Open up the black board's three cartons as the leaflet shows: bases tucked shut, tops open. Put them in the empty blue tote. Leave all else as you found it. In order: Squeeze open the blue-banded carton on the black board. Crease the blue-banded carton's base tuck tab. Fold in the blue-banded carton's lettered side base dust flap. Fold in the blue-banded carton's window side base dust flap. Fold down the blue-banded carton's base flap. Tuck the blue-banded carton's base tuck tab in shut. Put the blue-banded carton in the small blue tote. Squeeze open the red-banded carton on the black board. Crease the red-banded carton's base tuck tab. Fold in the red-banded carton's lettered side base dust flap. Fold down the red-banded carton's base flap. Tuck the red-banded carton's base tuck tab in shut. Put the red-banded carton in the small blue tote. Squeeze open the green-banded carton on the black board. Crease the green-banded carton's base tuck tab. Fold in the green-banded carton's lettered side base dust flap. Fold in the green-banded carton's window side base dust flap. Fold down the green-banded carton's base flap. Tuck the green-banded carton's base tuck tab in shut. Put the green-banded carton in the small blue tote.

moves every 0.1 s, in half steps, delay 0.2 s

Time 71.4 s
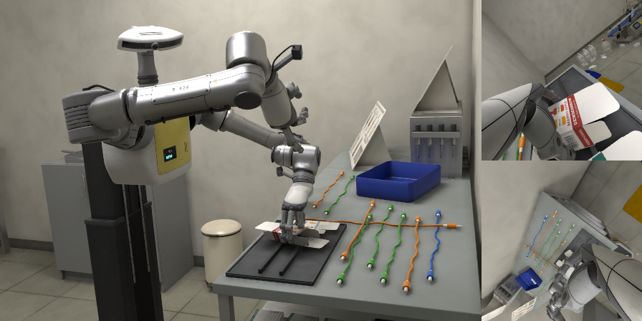C512 R531533537543505590508599491062t515528634i525564635m505650623r489565631e423528507 L528632599498600495539505592077t511496634i525403636m507402635r489457571e539592711

L494496508499524502500t499496500i500504500m500505500r500500497
L495496506499520502500t499499500r500500497
L497498505500514500500t499500500i500502500m500504500r500499497
Lt499500500
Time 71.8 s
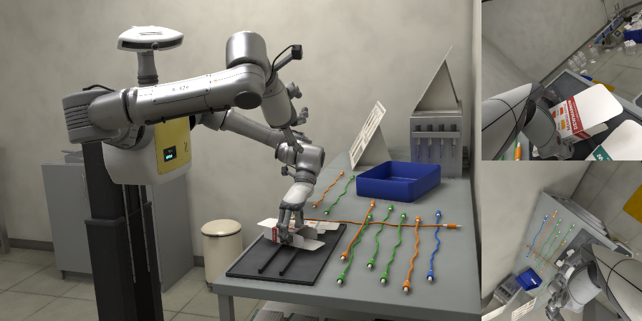C512 R531533537543505590508599491062t515528634i525564635m505650623r489565631e423528507 L527631600497600495553506585066t512489634i525408636m507406635r489456567e541590710

Lt499499500m500502500r500499501
Lt499499500i500499500r500500502
Lt499499500m500501500r500501503
Lt499496500i500501500m500502500
Lt499490499i500504500m500505500
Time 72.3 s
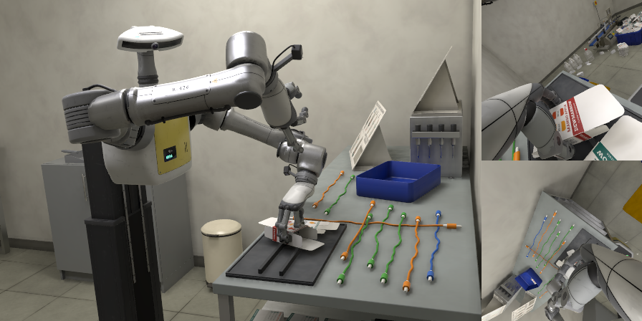C512 R531533537543505590508599491062t515528634i525564635m505650623r489565631e423528507 L527632600497600495556506583067t512491634i525409636m507407635r489455566e541589709

Lt499484499i500507500m500508499r500499498
Lt499483499i500507500m500510499r500500497
Lt499483498i499509499m500512498r500500497
Lt499483498r500499497
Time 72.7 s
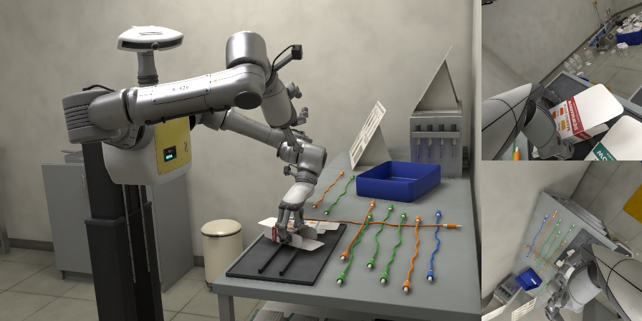C512 R531533537543505590508599491062t515528634i525564635m505650623r489565631e423528507 L527632600497600495556506583064t512489634i526410636m507407635r489456567e541589709

L498496504t499483498r500499497
L499486502t499482498i500507500m500510499r500499497
L499474502t499481498r500499498
L499456502t499481498
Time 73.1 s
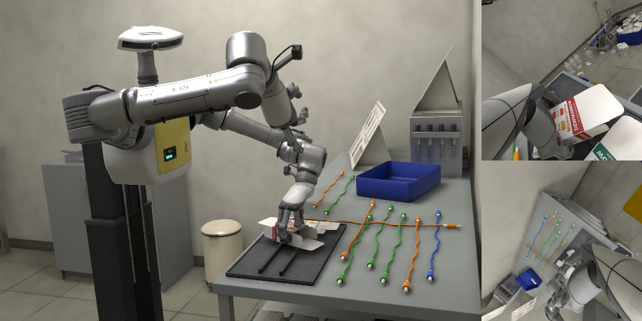C512 R531533537543505590508599491062t515528634i525564635m505650623r489565631e423528507 L527631600497600495556506583063t512490634i525412635m507409635r489455563e541589709

L501442503500496500500t498482498r500499499
L503436504499490502500t498482498
L507436504497484505500t498482498
L511444501495476509500t498482498
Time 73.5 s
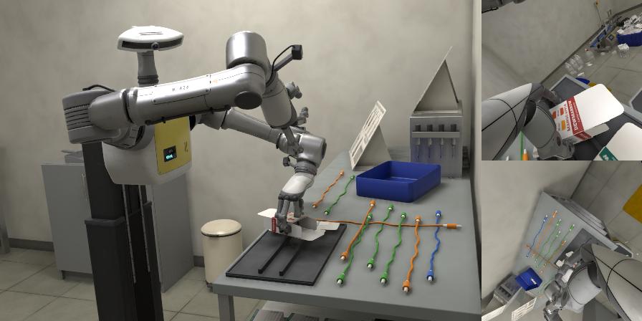C512 R531533537543505590508599491062t515528634i525564635m505650623r489565631e423528507 L527623600497600495555506583063t512489634i526411636m507408635r489454561e543584709

L515450501495470509500t498482498
L514456503495466509500t498482498
L515460501494464511500t498482498
L515460501494466511500t498482498
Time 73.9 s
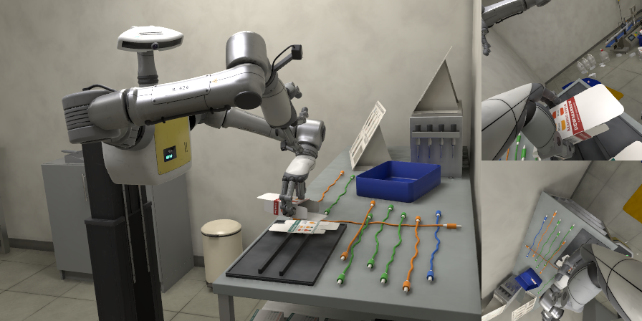C512 R531533537543505590508599491062t515528634i525564635m505650623r489565631e423528507 L530610600493599491540511591063t512489634i526411636m507408635r489454560e545581712

L517458502494466511500t498482498
L516460504494464511500t498482498
L514460503495464509500t498482498
L514460503495464509500t498482498
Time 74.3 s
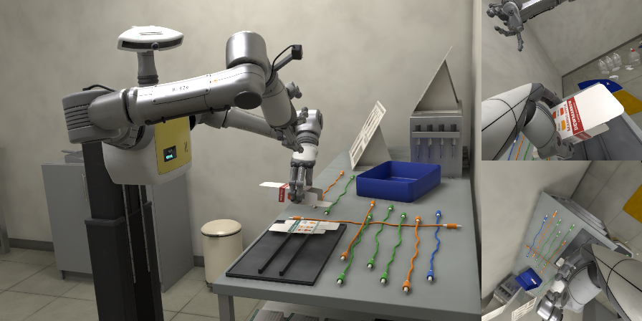C512 R531533537543505590508599491062t515528634i525564635m505650623r489565631e423528507 L533602599488598485513516598063t512489634i526411636m507408635r489454560e544581716

L515460501494466511500t498482498
L514460503494466511500t498482498
L514458503495464509500t497482498
L514458503495464509500t497482498
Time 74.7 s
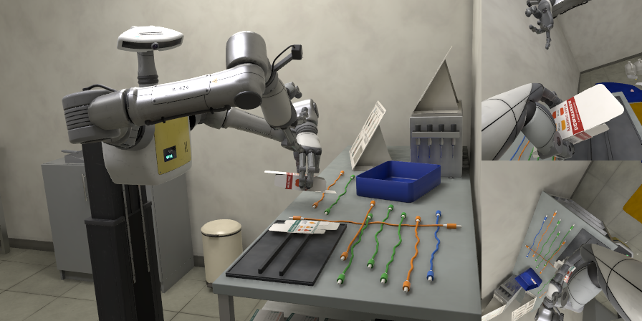C512 R531533537543505590508599491062t515528634i525564635m505650623r489565631e423528507 L537593599485596478485520597063t512489634i526411636m507408635r489454560e544582717

L515460501495466509500t497482498
L515460501495466509500t497482498
R500498504 L512458502495464509500t497482498
R502498510 L512458502495464509500t497482498
